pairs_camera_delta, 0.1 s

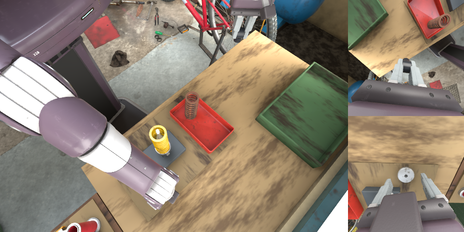R -29 237 612, 3 41 91, -58 75 -32, 78. L 196 -248 570, 3 41 91, -100 -5 5, 20. Base. Camera 721, -4 -41 -91

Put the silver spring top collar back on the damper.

R: position x=+0 y=+8 z=+19 rotation rx=+0.0 ry=-0.1 rz=+0.0 | L: position x=+0 y=+0 z=+0 grip=-20
